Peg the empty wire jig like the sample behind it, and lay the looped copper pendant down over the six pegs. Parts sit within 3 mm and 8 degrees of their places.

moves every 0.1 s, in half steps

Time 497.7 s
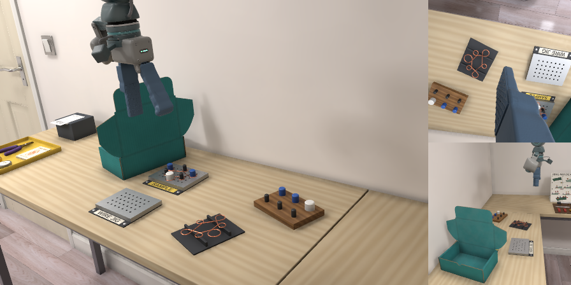C520 R454561467500600500432500573090e385452419

R499498499
B504499500
B515495500
B530490500
B543485500
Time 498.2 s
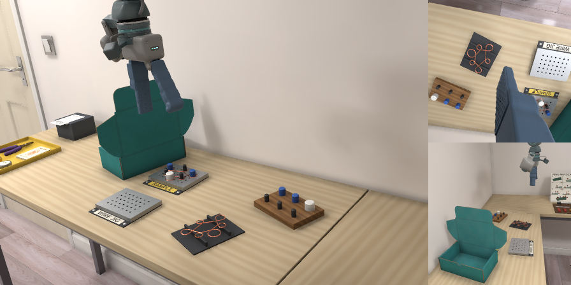C520 R462561471500600500432500573090e391452422

B552483500
B556481500
B555482499
B549484499
B539487500
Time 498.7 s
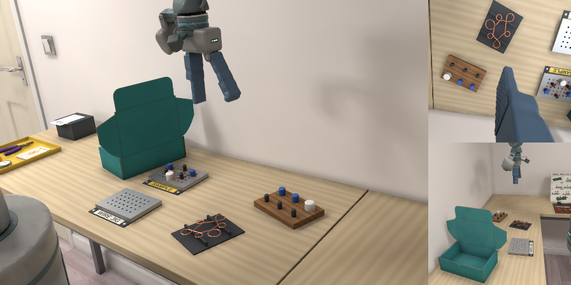C520 R489561483499600500432499573090e417452433

B525491500
B511497500
hold
hold
hold
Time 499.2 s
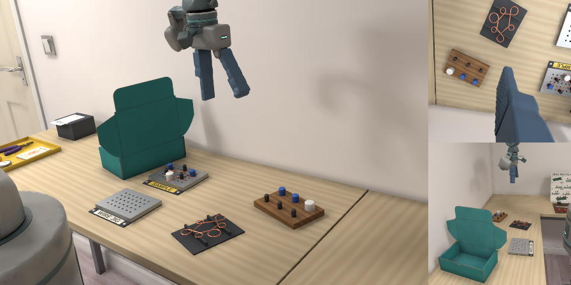C520 R492561485500600500432500573090e423452436

hold
hold
hold
hold
R499502499
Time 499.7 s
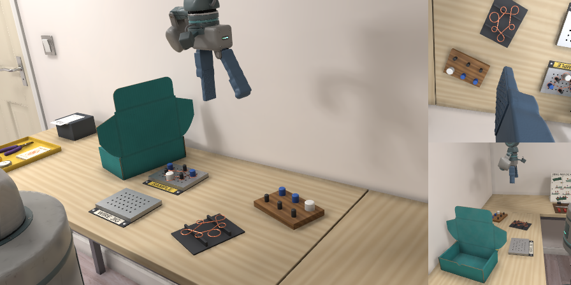C520 R492561485500600500432500573090e423452436

R499514499e504518504
R499530499e503536503
R497544500e503548503
R497550500e506548505
R497550500e506546505
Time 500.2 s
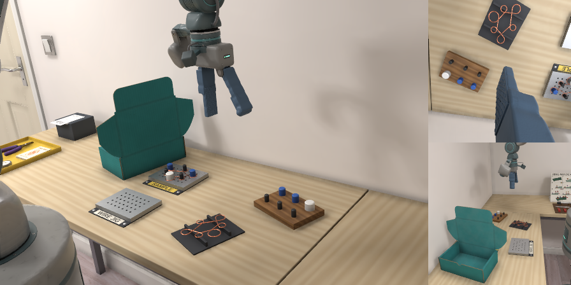C520 R492572485499600500432500573090e424460437

R499542499e504544504
R499540499e503544503
R499538499e501544501
R499540499e503546503
R499540499e503546503
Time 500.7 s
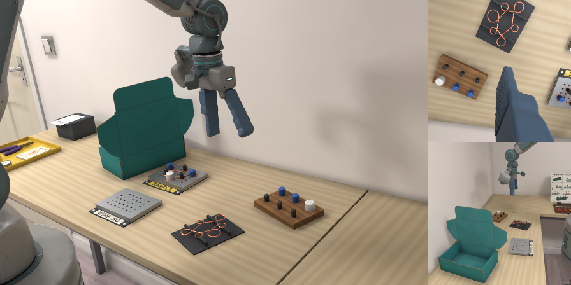C520 R493582485500600500432500573090e424472437

R499538499e501544501
R497530500e500542500
R497514500e499528499
hold
hold
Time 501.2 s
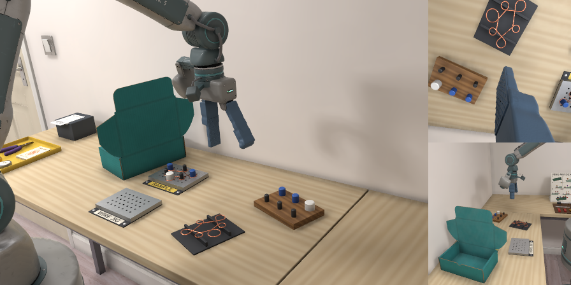C520 R492588485500600500432500573090e423480436

hold
hold
R508506497500500500460
R523516496500498500460
R545530496501496501460
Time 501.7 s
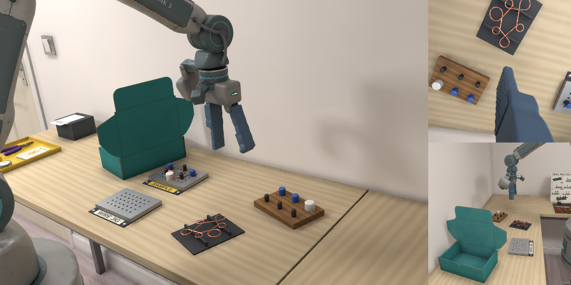C520 R496591485499600500431499572064e426481437

R565544495503494503460
R579554493503492503469
R586560492503490503500
R589560493504490501500
R588560493504492501500
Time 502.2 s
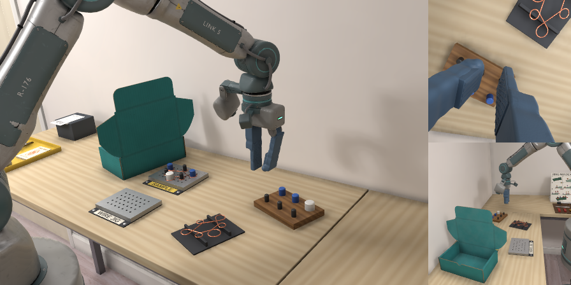C520 R518606484496600503426495567020e445492442

R581560492503490500500
R570562493503490500500
R553562496
R538560498
R521548500
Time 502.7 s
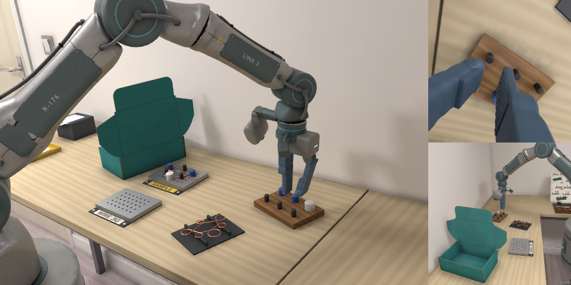C520 R533623482494600504422493563020e461508445

R507532499
R499514498
hold
hold
R498496501500500500500
hold
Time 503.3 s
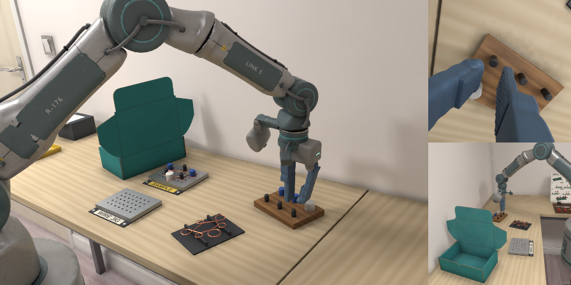C520 R534626482495600504422493563020e464511446

hold
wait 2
R496496498
R494494500
hold
hold
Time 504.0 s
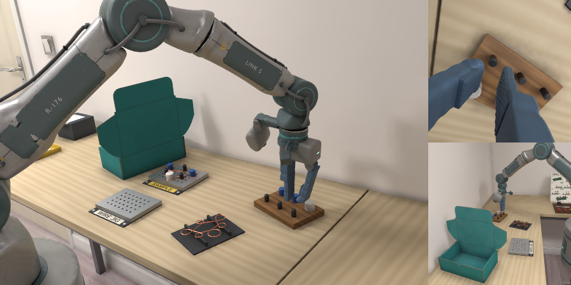C520 R534625482495600504422493563020e463510446

hold
R496506495
R493514492
R492522491
R492526491
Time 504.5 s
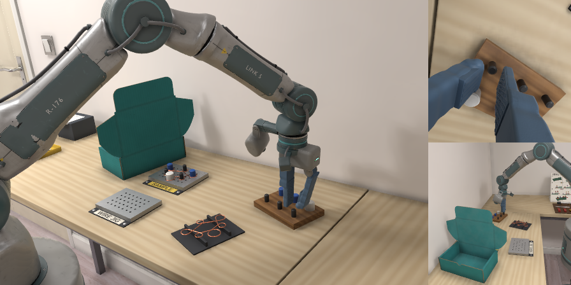C520 R533629481494600504422493563020e464511446

R495528494
R497524497
R499518498
R499512498
hold
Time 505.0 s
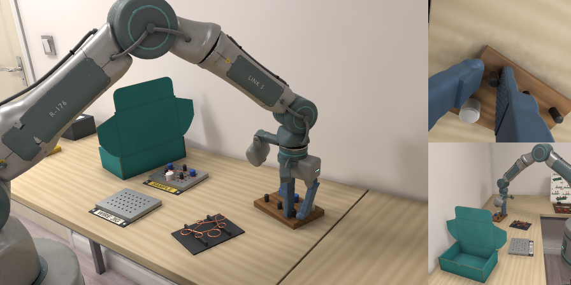C520 R533635480494600504422493563020e466514446

hold
hold
R498498501500500500480
hold
hold
hold
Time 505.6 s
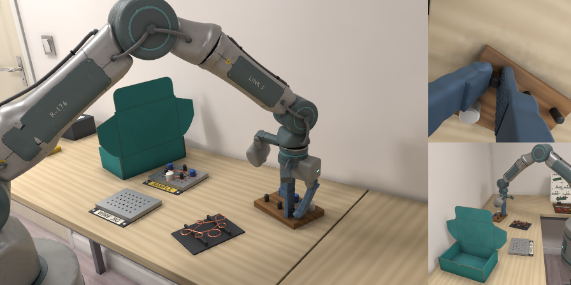C520 R533635480494600504423493563011e466514446

hold
hold
R497492500
R497484500
R497472500
